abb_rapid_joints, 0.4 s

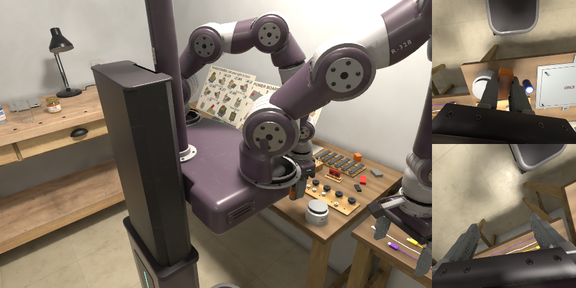R joints 51 44 -2 135 -4 3 -30, 241 -417 159, -1 0 -100, 30 95 0, 94. L joints -51 41 29 97 -2 14 36, 293 -94 109, 1 0 -100, 28 96 1, 23. Torso joints 799. Base. Camera -324 -548 678, 50 73 -47, 81 -59 -5
T_ROB_R: MoveAbsJ [51.3,44.1,-2.4,135.4,-4.2,3.2,-29.6], vmax, fine, tool0;
T_ROB_R: g_MoveTo 94.0;
T_ROB_L: MoveAbsJ [-50.8,40.6,28.6,96.6,-2.0,13.8,36.3], vmax, fine, tool0;
T_ROB_L: g_MoveTo 22.7;
Set_torso [799.2];
Set_base [0.0,0.0,0.0];

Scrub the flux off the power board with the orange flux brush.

T_ROB_R: MoveAbsJ [51.0,43.6,-2.1,135.8,-5.3,2.9,-28.1], vmax, fine, tool0;
T_ROB_L: MoveAbsJ [-50.5,40.4,28.8,97.0,-1.7,13.4,35.7], vmax, fine, tool0;
T_ROB_L: g_MoveTo 0.0;
Set_base [2.3,11.5,0.0];
